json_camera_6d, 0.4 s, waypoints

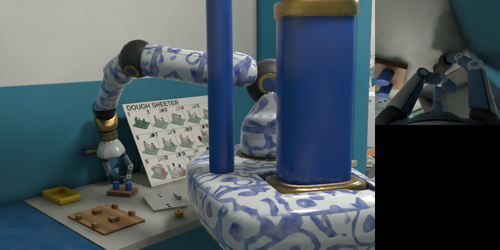R -242 186 1429, 9 95 30, 38 -31 87, 42, tips 0 27 99, 26 15 147, -26 16 147. Base. Camera 407, -3 -99 -15
{"arm": {"position": [-0.242, 0.186, 1.429], "rotation": [-0.921, -0.033, 0.388, 0.378, -0.315, 0.871], "gripper": 0.042, "thumb": [0.000, 0.027, 0.099], "index": [0.026, 0.015, 0.147], "middle": [-0.026, 0.016, 0.147]}, "base": [0.000, 0.000, 0.000]}

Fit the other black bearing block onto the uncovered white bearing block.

{"arm": {"position": [-0.242, 0.185, 1.429], "rotation": [-0.921, -0.033, 0.388, 0.378, -0.315, 0.871], "gripper": 0.034, "thumb": [0.000, 0.028, 0.100], "index": [0.019, 0.011, 0.148], "middle": [-0.019, 0.012, 0.148]}, "base": [0.000, 0.000, 0.000]}
